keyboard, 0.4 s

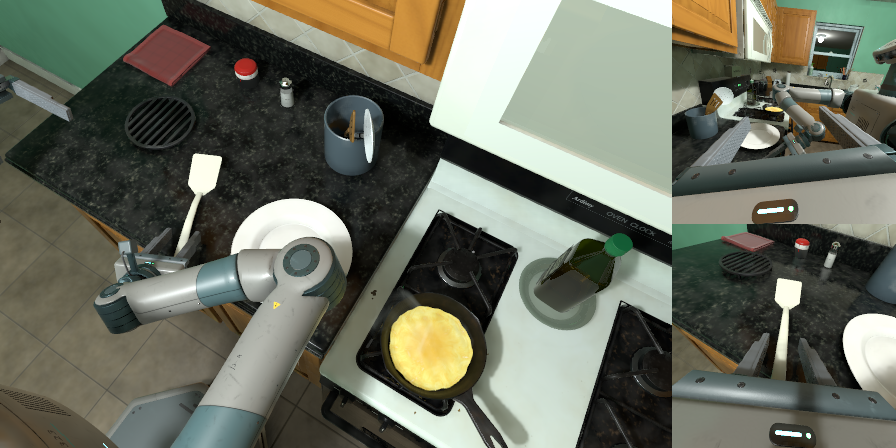R -328 900 440, 10 57 81, 99 0 -12, 55. L -498 593 481, 89 7 -46, -43 -25 -87, 128. Camera 930, 2 88 47, 100 -2 0

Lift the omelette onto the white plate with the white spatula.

R> f5 w4
